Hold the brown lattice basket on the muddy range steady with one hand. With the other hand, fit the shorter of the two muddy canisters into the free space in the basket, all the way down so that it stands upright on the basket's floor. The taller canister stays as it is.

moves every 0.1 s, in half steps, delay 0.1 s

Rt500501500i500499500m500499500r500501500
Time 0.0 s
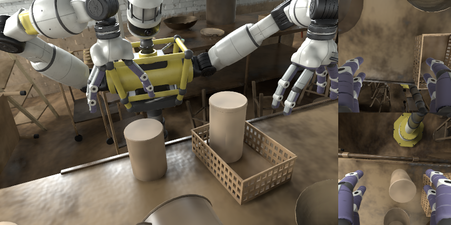C531 R441608461500600500592500539202t529383735i529616735m471616735r471384735e332548498 L621622456500600500408500461201t529617735i529383735m471383735r471617735e639565569

R504500506501500496500t500512500i500488500m500488500r500512500 L500486500
R513502516504500489500 L498466499500498500500
R524504528509498482500t500510499i500489499m500489499r500511499 L490438498500496500500
R535506539512498473500t500506499i500490499m500490499r500510499 L479416499500494500500e463464486
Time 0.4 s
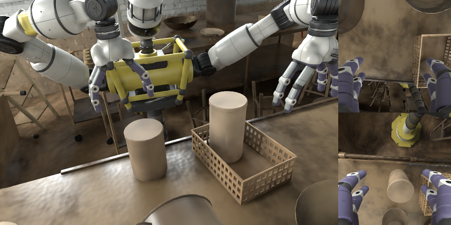C531 R443608463505600502592495539184t529395735i529605735m471605735r471395735e331549498 L620618456500600500408500461201t529617735i529383735m471383735r471617735e638564569

R543508546514496467500t500505500i500489500m500489500r500511500 L459408495501494498500e451454482
R544510553518496464500t500506500i500488500m500488500r500512500 L438412494501494498500e445452477
R546508554518496464500t500508500i500488500m500488500r500513500 L416430490501494498500e445456475
R549512552518498462500t500508500i500488500m500488500r500512500 L404452488501494498500e445462475
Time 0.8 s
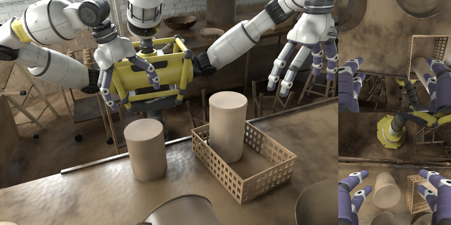C531 R453610473525596511588472539164t529402734i529592735m471592735r471408735e323555496 L611599455499600500410499456201t529617735i529383735m471383735r471617735e630556566

R547508552518498462500t500508500i500488500m500488500r500512500 L394472486501494498500e448468474
R545510551518496462500t500508500i500488500m500488500r500513500 L387484488500494500500e452472475
R540506543516496468500t500509500i500488500m500488500r500512500 L387492488500494500500e453474476
R530506533514498475500t500510500i500488500m500488500r500512500 L387498488501494503500e454476474
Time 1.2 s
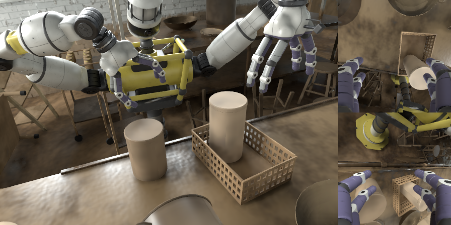C531 R464612484547586522577448537138t529413734i529577734m471577734r471424734e314564492 L589594452501600500412501452201t529617735i529383735m471383735r471617735e619549561

R518504520509498482500t500510500i500488500m500488500r500512500 L388500486501494503500e452478475
Rt500510500i500488500m500488500r500512500 L390502487499494502500e454482474
R501500503t500510500i500488500m500488500r500512500 L387502488499494502500e452484475
Rt500510500i500488500m500488500r500512500 L389502488499494504500e448482474
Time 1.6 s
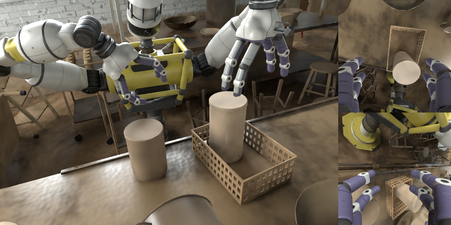C531 R468612488554580526572440535111t529426734i529563734m471563734r471438734e309570490 L565593450502600500415501448201t529617735i529383735m471383735r471617735e608544555

Rt500512500i500488500m500488500r500512500 L387502488500494504500e444484473
Rt500512500i500488500m500488500r500512500 L386500485499494504500e440484471
Rt500512500i500488500m500488500r500512500 L388500486499494502500e438486471
Rt500512500i500488500m500488500r500512500 L389500488499494502500e438488472
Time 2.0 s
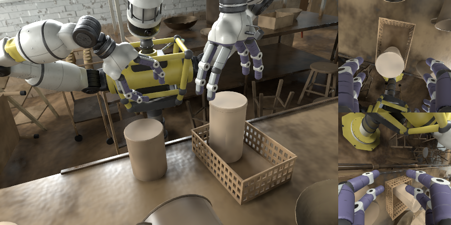C531 R468612488554580526572440535082t529440734i529548735m471548735r471452735e309570490 L542594447501600500418501443201t529617735i529383735m471383735r471617735e595540550

R500500500t500512500i500488500m500488500r500512500 L385500487499494504500e434490471
Rt500512500i500490500m500490500r500510500 L390502487499496502500e431492472
Rt500512500i500495500m500495500r500505500 L392504487499496502500e431494472
Rt500512500i500496500m500496500r500503500 L387508488499494502500e429496473
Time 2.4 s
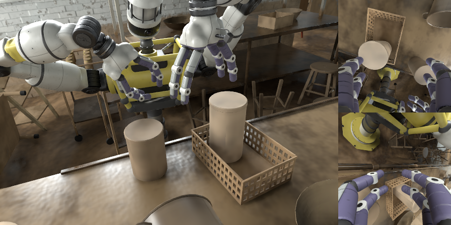C531 R468612488554580526572439535054t529455734i529535735m471535735r471466734e309570490 L519594445501600501420501440201t529617735i529383735m471383735r471617735e580537543

Rt500501500i500498500m500498500 L389516488499494504500e431500474
Rt500504499i500489498m500489498r500510498 L393526488499494502500
Rt500505500i500499500m500499500r500501500 L396534487499494502500
Rt500507499i500493498m500493498r500507498 L396542487497494501500
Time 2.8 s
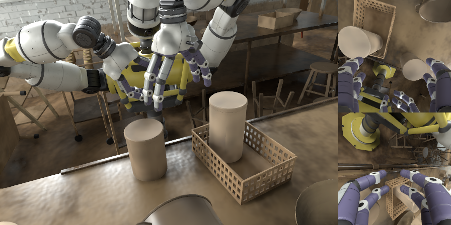C531 R468612488554580526572440535040t529463734i529529734m471529734r471471734e309571490 L496597443501600501423502436201t529617735i529383735m471383735r471617735e563537537

Rt500503501i500505501m500505501r500496501 L400552488497494503500e444508479
Rr500496501 L404560490499494504500e446510480
L414566489499494504500
L423568490499494502500
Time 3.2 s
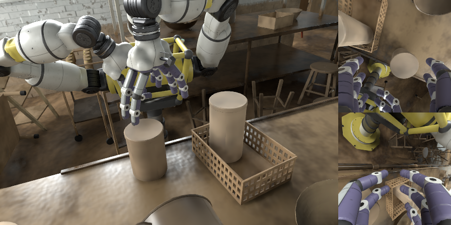C531 R468612488555580526572439535038t529467735i529531734m471531734r471469734e309570490 L475608441501600501427501432201t529617735i529383735m471383735r471617735e549540531

L436564493
L451552494497496503500
L472532494497498503500
hold
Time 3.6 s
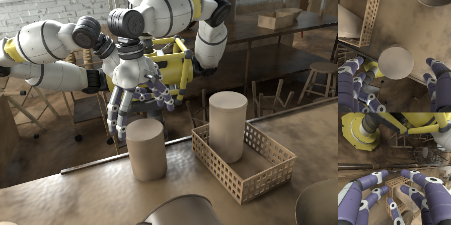C531 R468612488555580526572439535039t529467735i529532734m471532734r471468735e309570490 L463621439501600501429501429201t529617735i529383735m471383735r471617735e541544527

hold
L502500501
Lt500499500i500501500m500501500r500499500
L500510500t500488500i500512500m500512500r500488500
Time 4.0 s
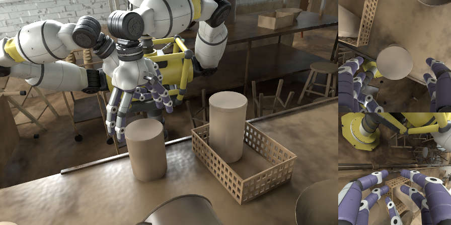C531 R468612488555579526571439535039t529467735i529532734m471532734r471468735e309571490 L462621439500600500429500430201t529617735i529383735m471383735r471617735e541544526

L503524499e504500501
L504540500t500490500i500511500m500511500r500489500
L502550501t500495500
L502550501t500503501i500503501m500503501r500497501
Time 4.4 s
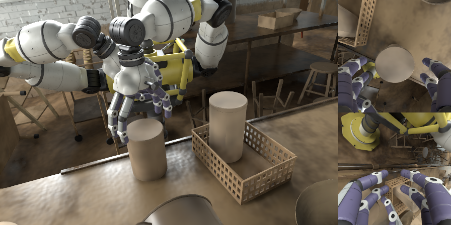C531 R468612488555579526571439535039t529467735i529532734m471532734r471468735e309571490 L462627439500600500429500430182t529604735i529397735m471397735r471604735e542544526

L502542501t500496502i500514503m500514503r500486503
L502534501t500494499i500510499m500510499r500489499
L502528501t500489499i500508499m500508499r500492499
L502520501t500492498i500506498m500506498r500494498
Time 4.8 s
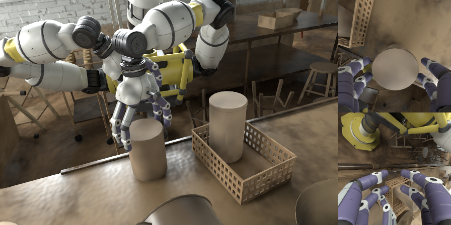C531 R468612488555579526571439535039t529467735i529532734m471532734r471468735e309571490 L463636439500600500429500430164t529599736i529408736m471408736r471591736e544546524

L500508500t500492499i500510499m500510499r500490499
Lt500493500i500511500m500511500r500489500
Lt500491500i500512500m500512500r500488500
Lt500491500i500512500m500512500r500500501
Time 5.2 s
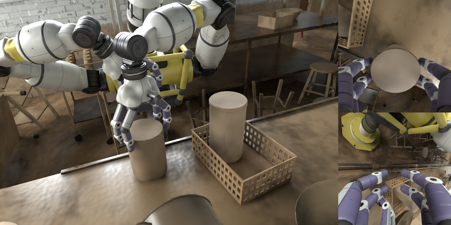C531 R468612488555579526571439535039t529467735i529532734m471532734r471468735e309571490 L463637439500600500429500430144t529588734i529418735m471418735r471584734e544546524

Lt500491500i500512500m500512500r500501500
Lt500492500i500499500m500499500
Lt500502500i500502500m500502500r500496500
Lt500493501i500514500m500514500r500482501
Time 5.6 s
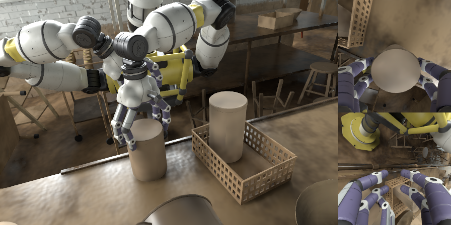C531 R468612488555579526571439535039t529467735i529532734m471532734r471468735e309571490 L463637439500600500429500430133t529581734i529422735m471424735r471585734e545546524

L500490500t500485500i500529498m500529498r500471500e493494506
L500472500t500479500i500534497m500534497r500465499
L498444499
L500414500
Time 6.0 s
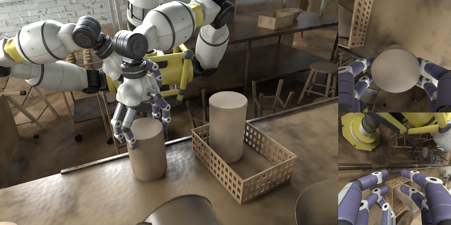C531 R468612488555579526571439535039t529467735i529532734m471532734r471468735e309571490 L463635439500600500429500430129t530580735i529425735m471426735r471583735e544546525

L504392500500498500500e483486517
L512382496500496500500e478486518
L528384489500496500500e482490513
L548396481500496500500e494496504
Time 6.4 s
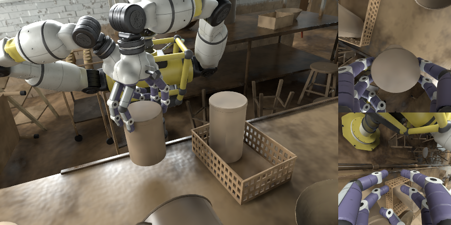C531 R468612488555580526572439535039t529467735i529532734m471532734r471468735e309571490 L464613438500600500430500429129t530580735i529425735m471426735r471583735e541543528

L569414470e505502498
L587434462500496500500e518506492
R508506490 L598458460e529510490
R522514476 L605478458501496498500e536514490
